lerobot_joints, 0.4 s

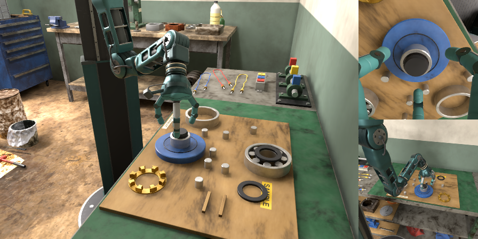R joints -32 8 113 -29 -92 -140, 421 149 107, -1 0 -100, -96 29 0, 95, tips 0 -57 153, 48 27 153, -48 28 153. Torso joints 782. Base. Camera 1130 -70 502, -85 27 -46, 31 95 -1
{"j1.pos": -31.7, "j2.pos": 7.8, "j3.pos": 113.2, "j4.pos": -28.8, "j5.pos": -92.1, "j6.pos": -140.1, "grip.pos": 64, "thumb_x.pos": 0.0, "thumb_y.pos": -56.6, "thumb_z.pos": 152.7, "index_x.pos": 47.6, "index_y.pos": 27.5, "index_z.pos": 152.7, "middle_x.pos": -47.9, "middle_y.pos": 27.6, "middle_z.pos": 152.5, "t1.pos": 782.4, "forward.pos": 0.0, "left.pos": 0.0, "turn_left.pos": 0.0}

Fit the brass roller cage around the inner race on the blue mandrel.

{"j1.pos": -20.2, "j2.pos": 13.0, "j3.pos": 103.7, "j4.pos": -29.4, "j5.pos": -88.6, "j6.pos": -137.1, "grip.pos": 64, "thumb_x.pos": 0.0, "thumb_y.pos": -56.1, "thumb_z.pos": 152.7, "index_x.pos": 48.5, "index_y.pos": 27.8, "index_z.pos": 152.7, "middle_x.pos": -48.8, "middle_y.pos": 28.0, "middle_z.pos": 152.5, "t1.pos": 782.4, "forward.pos": -0.3, "left.pos": 0.0, "turn_left.pos": 0.0}
